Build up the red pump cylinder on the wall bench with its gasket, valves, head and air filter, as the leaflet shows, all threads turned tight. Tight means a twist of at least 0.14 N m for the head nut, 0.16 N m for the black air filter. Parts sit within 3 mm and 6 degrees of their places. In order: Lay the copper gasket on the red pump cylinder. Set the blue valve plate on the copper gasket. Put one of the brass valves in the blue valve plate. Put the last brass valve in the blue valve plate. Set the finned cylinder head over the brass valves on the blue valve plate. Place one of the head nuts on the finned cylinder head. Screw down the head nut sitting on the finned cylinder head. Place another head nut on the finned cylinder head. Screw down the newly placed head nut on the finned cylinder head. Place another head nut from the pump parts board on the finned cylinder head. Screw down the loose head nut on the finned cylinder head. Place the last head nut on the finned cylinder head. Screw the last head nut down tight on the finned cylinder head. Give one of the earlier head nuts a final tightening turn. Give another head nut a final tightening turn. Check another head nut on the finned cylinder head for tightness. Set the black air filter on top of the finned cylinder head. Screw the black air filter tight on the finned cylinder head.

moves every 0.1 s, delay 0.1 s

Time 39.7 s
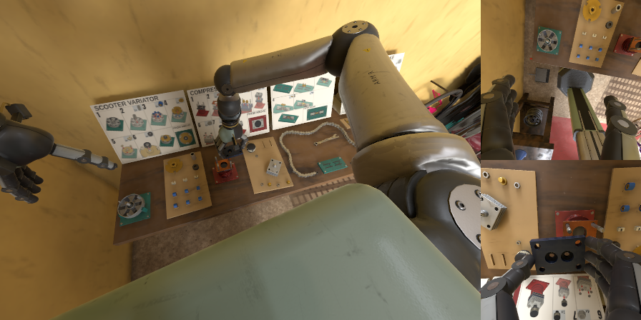C557 R489640353499600499405499468073t500452645i523543647m500543647r477543647e559540344 L408578292500600501592500538126t500576645i523426647m500426647r477426647e377493223 E477557

R479498487500503501500e477496499
R488504493500502501500e485505500
R495510497e492510501
R499508498e494506500
Re498503500
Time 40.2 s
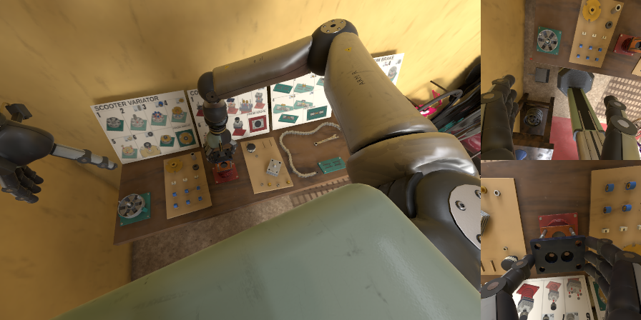C557 R480642348499600499404498472073t500452645i523543647m500543647r477543647e548540344 L408578292500600501592499538126t500576645i523426647m500426647r477426647e377493223 E477557

hold
hold
hold
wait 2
R502498500
hold
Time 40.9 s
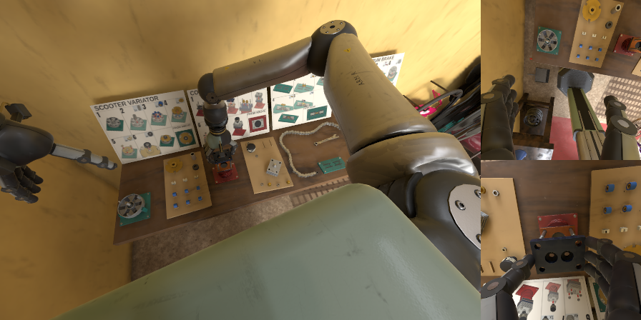C557 R480642348498600499404498472073t500452645i523543647m500543647r477543647e549540344 L408578292500600501592499538126t500576645i523426647m500426647r477426647e377493223 E477557

hold
hold
R501500499499501499500
R501502499496501499500
R501503500496500499500
